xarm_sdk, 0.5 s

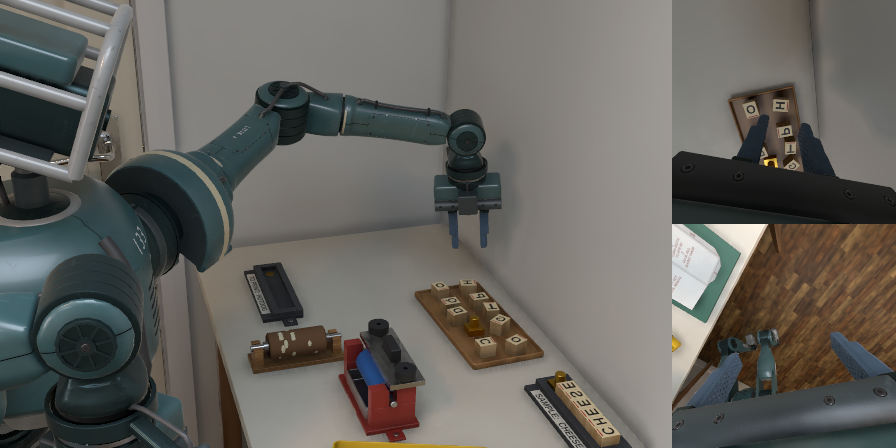R 396 -331 331, 0 0 -100, 0 -100 0, 110. L 315 713 117, 4 15 -99, 94 33 9, 38. Base. Camera 744 -711 830, -39 82 -42, 90 43 0
right.set_servo_cartesian([395.6, -331.5, 331.0, -179.9, 0.0, 0.0])
right.set_gripper_position(850)
left.set_servo_cartesian([315.2, 712.9, 116.7, 174.7, -7.4, 109.7])
left.set_gripper_position(290)
base.move(0.0, 0.0, 0.0)

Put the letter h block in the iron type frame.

left.set_servo_cartesian([317.1, 722.9, 59.7, 174.4, -7.8, 116.0])
base.move(-0.1, -0.1, 0.0)
